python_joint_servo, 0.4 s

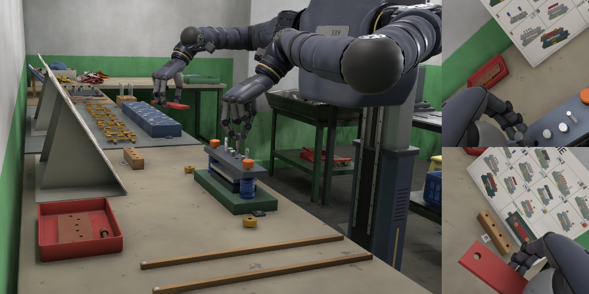R joints 106 105 -109 129 80 -52 8, 391 -388 152, 0 0 -100, 95 32 0, 30, tips 18 23 124, 23 68 125, 7 67 125, -10 43 56, -22 42 51. L joints 78 32 -87 137 43 -98 93, 401 52 145, 0 0 -100, -99 11 0, 5, tips 15 -34 124, 23 -55 125, 6 -54 125, -10 -43 56, -22 -42 51. Torso joints 727. Base. Camera 917 945 352, -46 -86 -23, -89 46 3
right.servo_j([1.844, 1.830, -1.908, 2.256, 1.391, -0.915, 0.136])
right.gripper.move(0.030)
right.move_thumb(0.018, 0.023, 0.124)
right.move_index(0.023, 0.068, 0.125)
right.move_middle(0.007, 0.067, 0.125)
right.move_ring(-0.010, 0.043, 0.056)
right.move_little(-0.022, 0.042, 0.051)
left.servo_j([1.360, 0.565, -1.525, 2.391, 0.748, -1.713, 1.628])
left.gripper.move(0.005)
left.move_thumb(0.015, -0.034, 0.124)
left.move_index(0.023, -0.055, 0.125)
left.move_middle(0.006, -0.054, 0.125)
left.move_ring(-0.010, -0.043, 0.056)
left.move_little(-0.022, -0.042, 0.051)
torso.move(0.727)
base.move(0.000, 0.000, 0.000)

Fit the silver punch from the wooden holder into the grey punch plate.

right.servo_j([1.845, 1.831, -1.905, 2.257, 1.393, -0.918, 0.136])
right.gripper.move(0.015)
right.move_thumb(0.020, 0.056, 0.112)
right.move_index(0.021, 0.052, 0.120)
right.move_middle(0.006, 0.052, 0.119)
left.servo_j([1.334, 0.572, -1.542, 2.388, 0.712, -1.697, 1.635])
left.gripper.move(0.000)
left.move_thumb(0.016, -0.044, 0.121)
left.move_index(0.023, -0.049, 0.123)
left.move_middle(0.005, -0.050, 0.122)
left.move_little(-0.021, -0.041, 0.052)
